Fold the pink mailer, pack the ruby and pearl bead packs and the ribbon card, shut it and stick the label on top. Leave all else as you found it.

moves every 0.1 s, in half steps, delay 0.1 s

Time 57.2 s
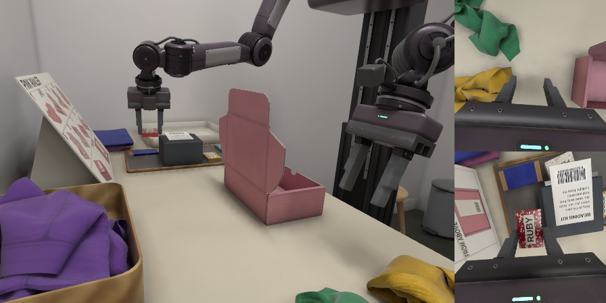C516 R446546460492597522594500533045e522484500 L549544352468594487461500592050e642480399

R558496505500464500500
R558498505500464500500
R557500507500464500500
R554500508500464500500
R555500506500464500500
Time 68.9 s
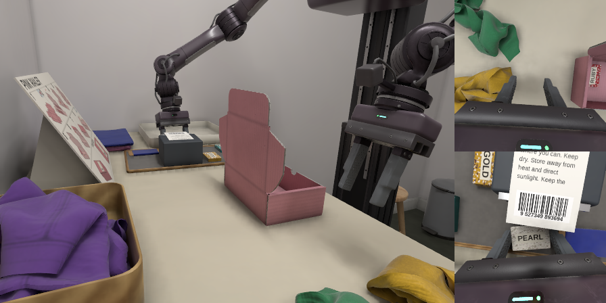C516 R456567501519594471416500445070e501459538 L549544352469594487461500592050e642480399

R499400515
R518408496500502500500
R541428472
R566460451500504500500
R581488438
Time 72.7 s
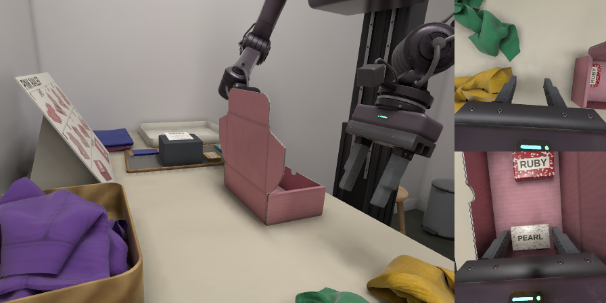C516 R518570425513594469408500461079e522481520 L549544352468594487461500592050e642480399

hold
hold
R502454501
R501408503500500500496
R496394512500502500500
R493404528504504502500
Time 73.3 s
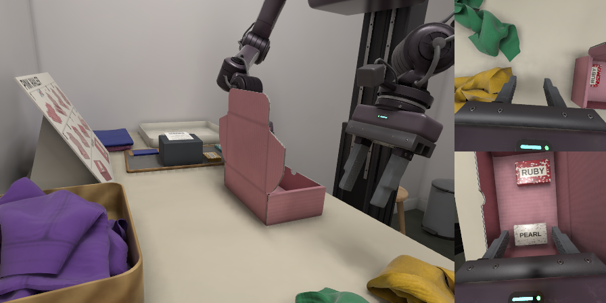C516 R518558425513594469408500461079e521480523 L549544352468594487461500592050e642480399

R483436559508510502496
R472470589513514502496
R468490603514516503496
R465494603513518505496e503466564
R459496598512522504496
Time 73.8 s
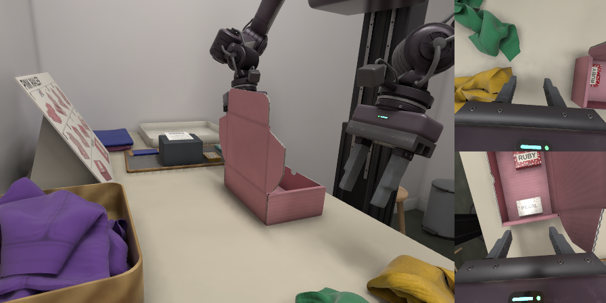C516 R511546445507597476404500473067e521472538 L549544352468594487461500592050e642480399

R450498593513526502496
R438498581511530501500
R430498565506534501500
R427500550504536502500
R424500538502538501500
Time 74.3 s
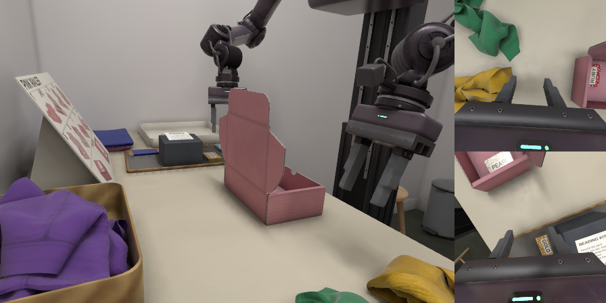C516 R495545467500599484400500501063e519463549 L549544352468594487461500592050e642480399

R425500529502538501500
R426500525500538500500
R426500525500538500500
R425500524500536500500
R425500524500536500500
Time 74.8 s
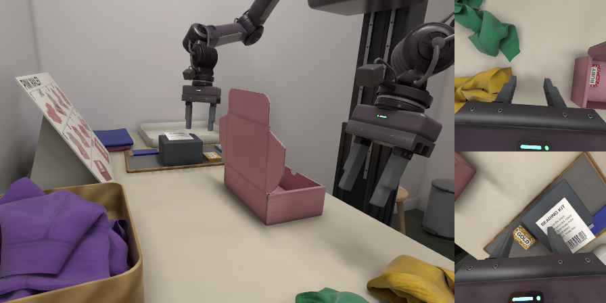C516 R474546475495599485407500536063e516463547 L549544352468594487461500592050e642480399

R424500526501538503500
R425500524501538503500
R426500525500536500500
R426498525500536500500
R425498524500538500500
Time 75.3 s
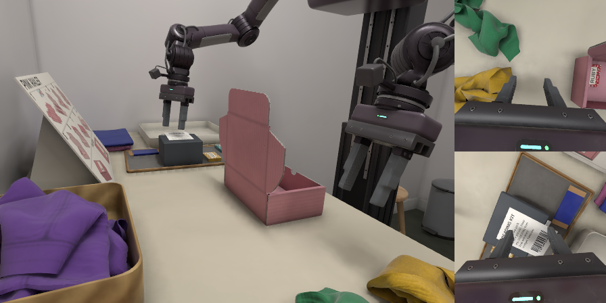C516 R452546482490599488425500566063e511465542 L549544352468594487461500592050e642480399

R425500524500538500500
R426500525501536503500
R426498525501538503500
R432498523500534500500
R459498515500520500500
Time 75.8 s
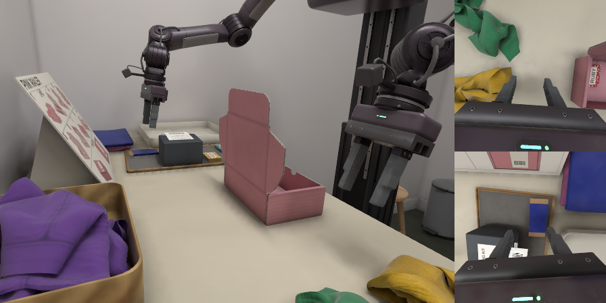C516 R433546488486599492451500587063e505465535 L549544352468594487461500592050e642480399

hold
R503498499
hold
R501502498501500503500
R486526488498500508500
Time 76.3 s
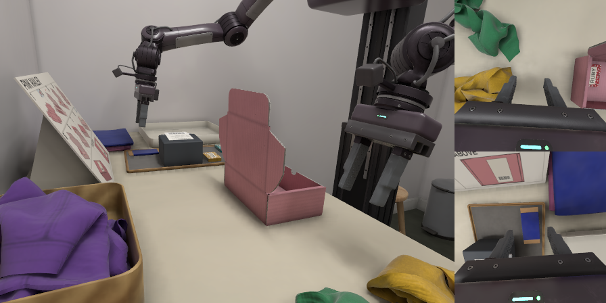C516 R427546490486599493459500591063e502465532 L549544353468594487461500592050e642480399

R474552480495500511500
R481562484495500509500
R492560494
R500560500
R503554499
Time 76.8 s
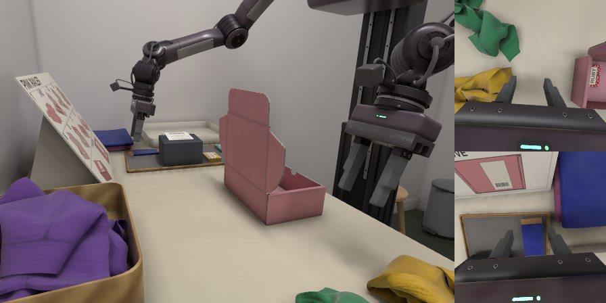C516 R423560487480598491459500591063e502467527 L549544352469594487461500592050e642480399

R503532499
hold
hold
hold
hold
hold
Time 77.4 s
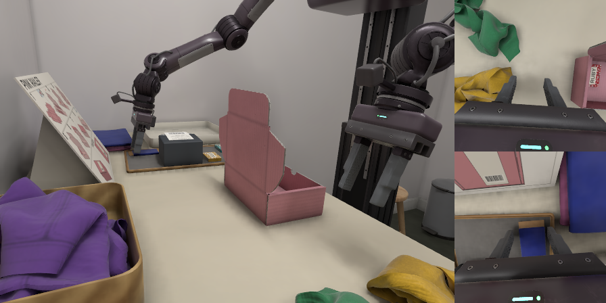C516 R423567487480598491459500591063e501469523 L549544352468594487461500592050e642480399

hold
R503496499
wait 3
R503504499
R503512499
R503514499
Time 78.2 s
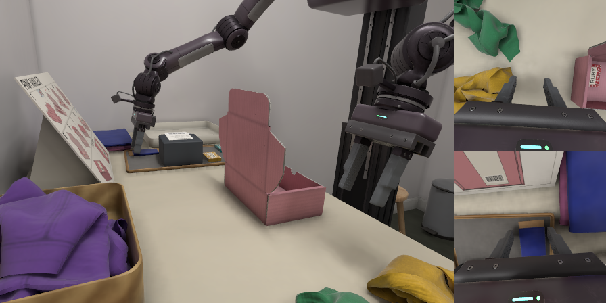C516 R423568487480598491459500591063e501469522 L549544352468594487461500592050e642480399

R503510499
R503506499
hold
hold
R504498502
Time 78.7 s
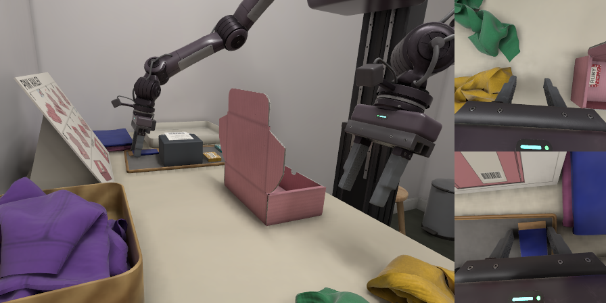C516 R423571487480597491459500591063e501469521 L549544352468594487461500592050e642480399

hold
hold
R502498501499500502496
hold
hold
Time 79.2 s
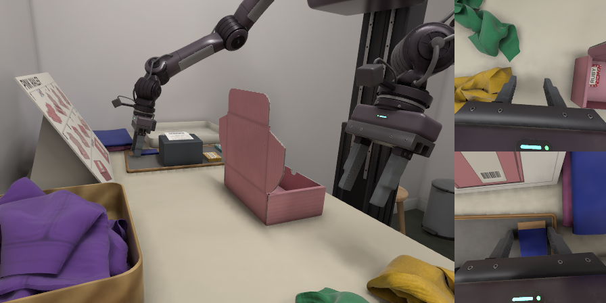C516 R423571487479597491459500591063e501469521 L549544352468594487461500592050e642480399

hold
R503498499500500500496
hold
R503498499500500500496
hold
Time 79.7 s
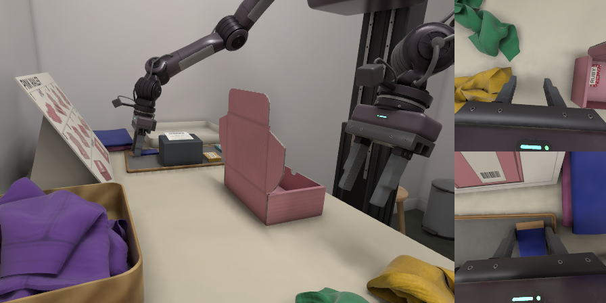C516 R423571487479597491459500591052e501469521 L549544352468594487461500592050e642480399

R503498499500500500496
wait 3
R496472503
R488444505
R481422511
R483414511
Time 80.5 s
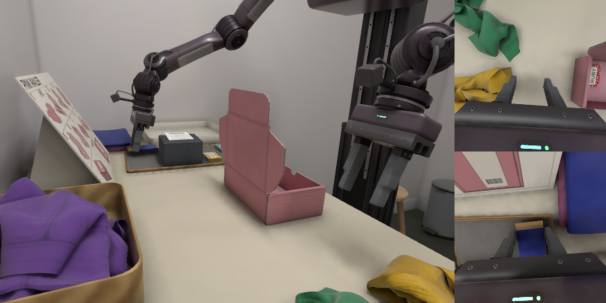C516 R422565487479597491459500591052e501468524 L549544352468594487461500592050e642480399

R489408508
R498412504
R502442501
hold
hold
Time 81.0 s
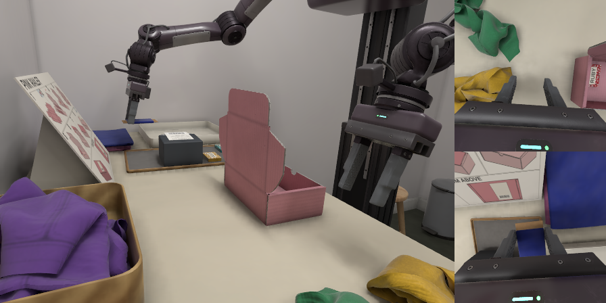C516 R419544489479597491459500591052e500464530 L549544353468594487461500592050e642480399

hold
hold
hold
R547498488
R590498474
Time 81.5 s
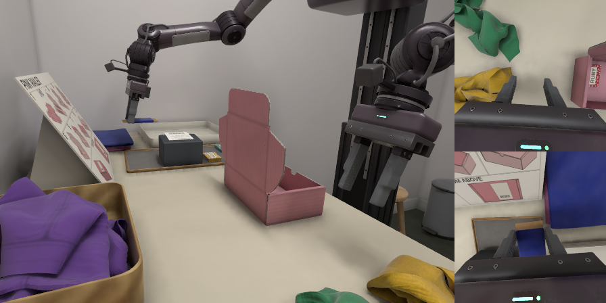C516 R422544488479597491459500591052e502465532 L549544352469594487461500592050e642480399

R609500473500502500500
R606500473
R605500471
R603500470
R602502472
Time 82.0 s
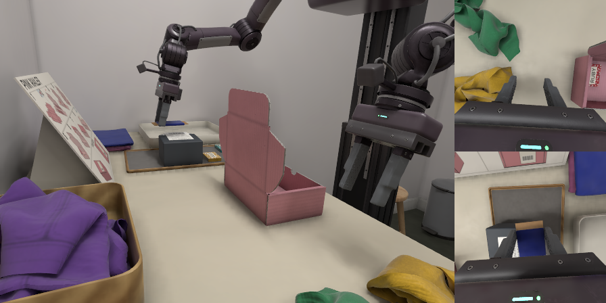C516 R451544480479597491460500592052e518468542 L549544352468594487461500592050e642480399

R604502473
R604502473
R604500473500502500500
R604500473
R602502472
